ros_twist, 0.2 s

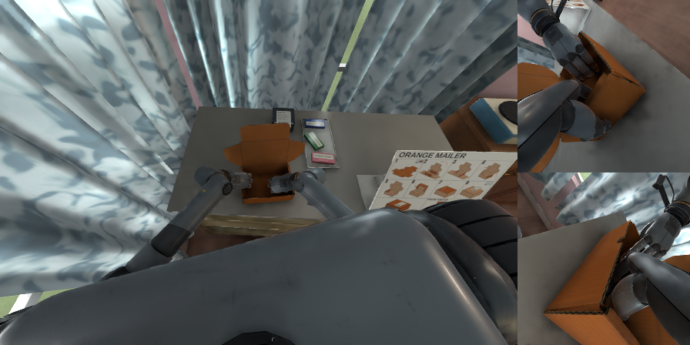R 393 -169 800, 38 -4 -93, 13 99 1, 0, tips 15 40 122, 24 51 123, 6 52 124, -13 52 121. L 440 -12 816, 36 0 -93, 15 99 6, 8, tips 19 -47 122, 26 -72 124, 6 -72 124, -15 -70 121. Base. Head -14 62. Camera 110 -15 1528, 46 -11 -88, -24 -97 0

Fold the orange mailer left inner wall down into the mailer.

right_twist: {linear: {x: 0.000, y: 0.000, z: 0.000}, angular: {x: 0.00, y: 0.00, z: 0.00}}
right_gripper: {position: 0.000}
right_thumb: {thumb_x: 0.000, thumb_y: 0.000, thumb_z: 0.000}
right_index: {index_x: 0.000, index_y: 0.000, index_z: 0.000}
right_middle: {middle_x: 0.000, middle_y: 0.000, middle_z: 0.000}
right_ring: {ring_x: 0.000, ring_y: 0.000, ring_z: 0.000}
left_twist: {linear: {x: 0.025, y: 0.003, z: 0.008}, angular: {x: -0.31, y: -0.50, z: 0.00}}
left_gripper: {position: 0.000}
left_thumb: {thumb_x: -0.003, thumb_y: 0.006, thumb_z: 0.002}
left_index: {index_x: 0.000, index_y: -0.006, index_z: 0.001}
left_middle: {middle_x: 0.000, middle_y: 0.000, middle_z: 0.000}
left_ring: {ring_x: 0.000, ring_y: 0.004, ring_z: -0.005}
cmd_vel: {linear: {x: 0.000, y: 0.000}, angular: {z: 0.00}}
head: {pan: 0.00, tilt: 0.00}
